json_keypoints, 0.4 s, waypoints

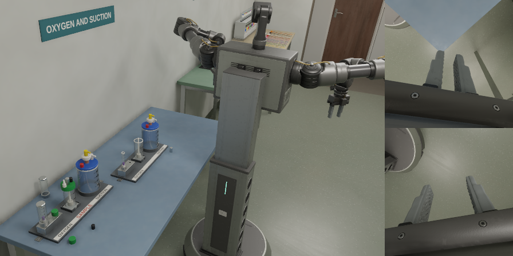R 361 -399 283, -1 0 -100, 75 -66 0, 52. L 404 353 291, -1 0 -100, 76 64 -1, 16. Base. Camera -1562 -460 1052, 80 39 -46, 46 -88 6
{"right": {"points": [361.9, -399.3, 403.1, 334.1, -375.4, 283.3, 388.1, -423.3, 282.9]}, "left": {"points": [404.8, 353.3, 411.5, 418.0, 364.5, 291.3, 390.3, 341.2, 291.6]}, "base": [0.0, 0.0, 0.000]}

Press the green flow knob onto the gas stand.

{"right": {"points": [359.2, -399.2, 404.0, 331.7, -375.4, 284.1, 385.7, -423.3, 283.9]}, "left": {"points": [401.9, 353.4, 412.3, 415.6, 364.7, 292.3, 387.9, 341.4, 292.4]}, "base": [-57.5, 0.0, 0.000]}
